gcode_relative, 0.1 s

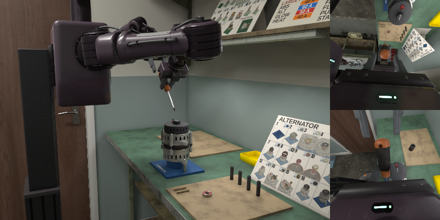R 400 36 391, 0 70 -71, 100 1 0, 29. L 400 98 460, 0 -67 -75, 100 0 0, 50. Base. Camera -87 -1055 494, 40 90 -17, 91 -40 0

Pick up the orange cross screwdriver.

T1 G91 G1 X0.0 Y0.0 Z0.0 A0.0 B0.0 C0.0 S0.0
T2 G91 G1 X0.0 Y-2.4 Z-2.7
